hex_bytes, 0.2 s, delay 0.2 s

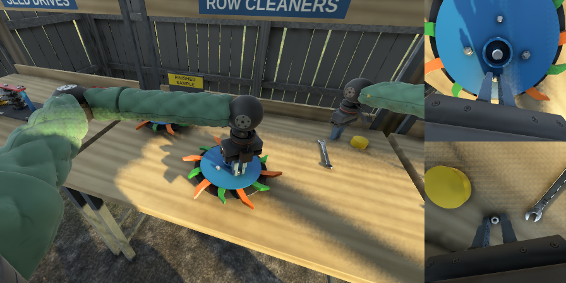R 529 507 659, 0 100 0, -89 0 -45, 21. L 81 453 414, 0 100 0, 95 0 30, 13. Base. Camera 520, 0 63 78, 100 0 0

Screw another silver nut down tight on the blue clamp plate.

800800800800800800CEB8008008007FB7FDCD4FFD800800800
